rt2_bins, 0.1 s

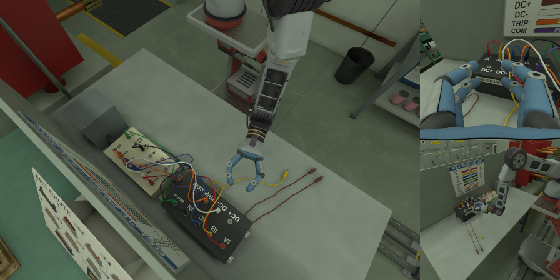R 656 465 171, 93 32 -20, 32 -95 -5, 40, tips 18 -28 147, 18 28 147, -18 29 146, -18 -28 146. Base. Camera 862 500 830, -36 -28 -89, -64 77 1

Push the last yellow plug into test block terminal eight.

0 122 130 130 128 140 138 173 128 128 128 128 128 128 128 128 128 128 128 128 128 128 128
